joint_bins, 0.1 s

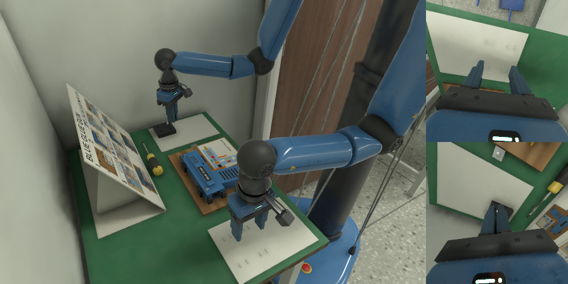R joints 14 10 91 0 -101 35, 490 -316 868, 0 0 -100, 75 66 0, 8. L joints 0 2 100 0 -102 -83, 446 215 863, 0 0 -100, 99 12 0, 56. Torso joints 753. Base. Camera 660 542 1432, -28 -73 -62, -93 37 -1

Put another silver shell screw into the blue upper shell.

117 123 134 128 127 118 0 128 128 128 128 128 128 152 128 128 128 128
